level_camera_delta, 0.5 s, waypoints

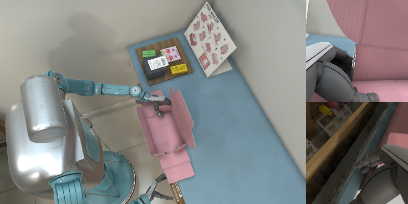R 36 1375 173, 97 24 3, -3 0 100, 91, tips 15 -7 124, 21 100 125, 4 100 126. L 28 1339 586, 46 53 -71, -89 25 -39, 52, tips 24 -15 124, 21 -85 125, 4 -80 126. Base. Camera 1354, -4 90 44, 100 4 0

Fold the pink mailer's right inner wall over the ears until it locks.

R499455505528503523501t500500500i501501500m500501499 L498506497501500500501t491503500i500502500m500502500 B500500500
